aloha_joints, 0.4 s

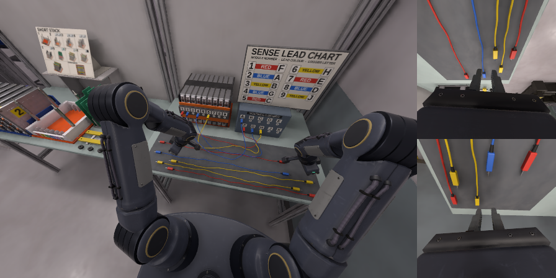R joints -10 37 -30 104 -52 36 107, 469 -406 81, 9 -47 -88, 98 19 0, 22. L joints -12 37 -11 110 -59 51 130, 448 294 83, 5 48 -88, -99 13 1, 22. Torso joints 531. Base. Camera 49 15 718, 63 13 -77, 20 -98 0
[-0.203, 0.638, -0.191, 1.917, -1.036, 0.899, 2.277, 0.20, -0.170, 0.642, -0.521, 1.821, -0.914, 0.631, 1.874, 0.20, 0.531, 0.000, 0.000, 0.000]

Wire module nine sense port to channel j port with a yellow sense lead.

[-0.213, 0.683, -0.228, 1.957, -1.013, 0.877, 2.448, 0.20, -0.093, 0.682, -0.568, 1.812, -0.886, 0.587, 1.927, 0.20, 0.531, 0.000, 0.000, 0.000]
